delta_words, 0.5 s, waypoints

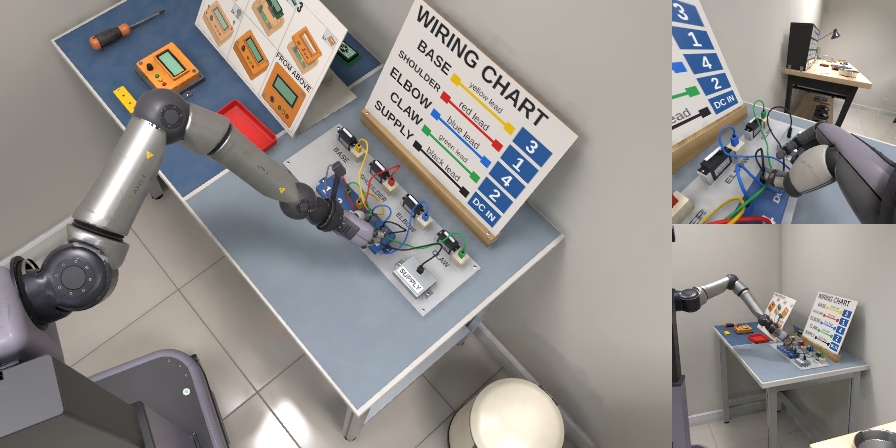R 112 1199 552, 51 74 44, 64 1 -77, 9, tips 13 24 104, 13 55 106, 5 36 62, -8 34 55. Base. Camera 1286, 2 91 42, 100 -2 0

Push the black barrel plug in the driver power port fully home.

R right 10 down 28 away 10 tipaway 0t500500500i500500500m500500501r500500500 B500500500
